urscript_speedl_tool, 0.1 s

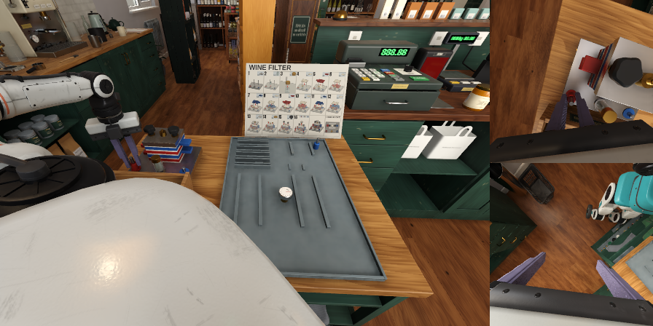R 482 89 -254, 0 100 0, -59 0 81, 128. L -376 446 515, 0 100 1, 93 0 38, 21. Base. Head 54 41. Camera 507, 0 66 75, 100 0 0

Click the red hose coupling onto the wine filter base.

speedl(in_tool([0.000, 0.000, 0.000, 0.00, 0.00, 0.00]), a=5) # right
rq_move(0) # right
speedl(in_tool([0.000, 0.000, 0.000, 0.00, 0.00, 0.00]), a=5) # left
rq_move(255) # left
set_base([0.000, 0.000, 0.00])
set_head([0.00, 0.00])
